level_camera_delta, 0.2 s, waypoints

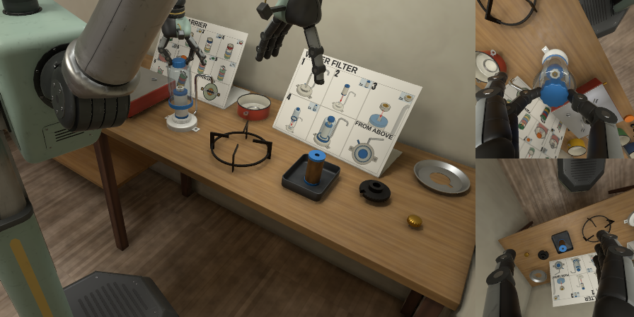R 123 319 756, 0 100 0, -63 0 78, 126, tips 0 -75 145, 23 74 147, 0 74 147, -23 74 147. L -177 521 1223, 1 100 1, -98 1 -22, 35, tips 0 27 144, 23 -81 144, 0 -26 146, -23 -88 141. Base. Camera 1550, 2 60 80, 100 -4 0

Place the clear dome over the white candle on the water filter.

R500500500500500500500 L500528500500500500485t500467484i500500500m500551469r500499499 B500500500
